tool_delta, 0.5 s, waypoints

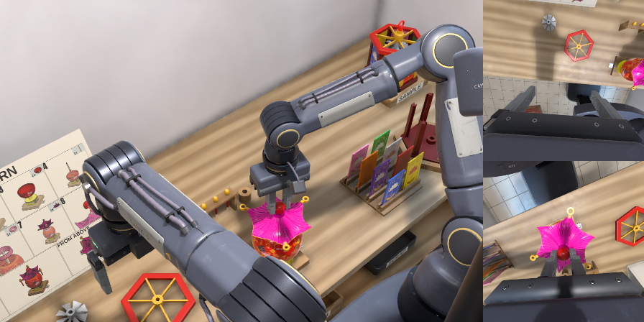R 68 960 796, 1 100 -1, -91 1 -41, 24. L -177 819 554, 0 100 0, 77 0 64, 110. Base. Camera 1160, -1 72 69, 100 1 0

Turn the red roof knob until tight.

R500501500498500629490 L500500500500500500500 B500500500
